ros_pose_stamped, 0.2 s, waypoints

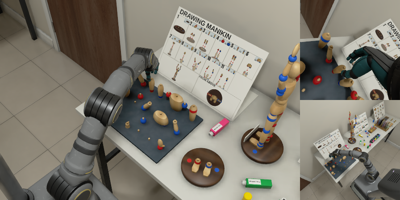R 594 205 905, 0 0 -100, 92 39 0, 35, tips 13 16 105, 20 63 106, 5 63 105. Base. Camera -96 -493 1885, 46 47 -76, 71 -70 -1
pose: {position: {x: 0.5941, y: 0.2049, z: 0.9046}, orientation: {x: -0.552, y: -0.834, z: 0.001, w: 0.002}}
gripper: {position: 0.0348}
thumb: {thumb_x: 0.0127, thumb_y: 0.0159, thumb_z: 0.1045}
index: {index_x: 0.0199, index_y: 0.0634, index_z: 0.1056}
middle: {middle_x: 0.0053, middle_y: 0.0632, middle_z: 0.1055}
base: {forward: 0.0000, left: 0.0000, turn_left: 0.000}

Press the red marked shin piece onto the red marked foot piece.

pose: {position: {x: 0.5941, y: 0.2042, z: 0.8837}, orientation: {x: -0.552, y: -0.834, z: -0.002, w: 0.001}}
gripper: {position: 0.0293}
thumb: {thumb_x: 0.0127, thumb_y: 0.0194, thumb_z: 0.1040}
index: {index_x: 0.0199, index_y: 0.0604, index_z: 0.1056}
middle: {middle_x: 0.0053, middle_y: 0.0607, middle_z: 0.1050}
base: {forward: 0.0002, left: 0.0000, turn_left: 0.000}
